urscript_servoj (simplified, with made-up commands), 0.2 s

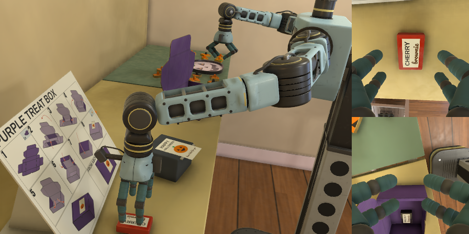R joints 69 77 -63 112 -92 98 40, 422 -355 1022, 0 0 -100, -99 11 0, 29, tips 19 -23 109, 19 23 109, -19 23 109, -19 -23 109. L joints 71 86 -87 63 -84 76 -102, 373 655 917, 0 0 -100, 21 -98 0, 74, tips 19 45 131, 19 -46 131, -19 -45 131, -19 46 131. Torso joints 733. Base. Camera 121 1229 1406, 27 -88 -40, -94 -33 8
right: servoj([1.2107, 1.3506, -1.1058, 1.9568, -1.6026, 1.7043, 0.6912])
right: rq_move(188)
right: set_thumb([0.019, -0.023, 0.109])
right: set_index([0.019, 0.023, 0.109])
right: set_middle([-0.019, 0.023, 0.109])
right: set_ring([-0.019, -0.023, 0.109])
left: servoj([1.2478, 1.5071, -1.5119, 1.0968, -1.4675, 1.3297, -1.7794])
left: rq_move(85)
left: set_thumb([0.019, 0.045, 0.131])
left: set_index([0.019, -0.046, 0.131])
left: set_middle([-0.019, -0.045, 0.131])
left: set_ring([-0.019, 0.046, 0.131])
set_torso([0.733])
set_base([0.000, 0.000, 0.0000])

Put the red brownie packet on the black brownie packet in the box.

right: rq_move(189)
right: set_thumb([0.019, -0.022, 0.108])
right: set_middle([-0.019, 0.022, 0.109])
right: set_ring([-0.019, -0.022, 0.109])
left: servoj([1.1751, 1.4601, -1.5487, 1.0339, -1.4138, 1.2306, -1.8103])
left: rq_move(92)
left: set_thumb([0.019, 0.042, 0.131])
left: set_index([0.019, -0.042, 0.131])
left: set_middle([-0.019, -0.042, 0.131])
left: set_ring([-0.019, 0.042, 0.131])
set_base([0.000, 0.000, 0.0002])
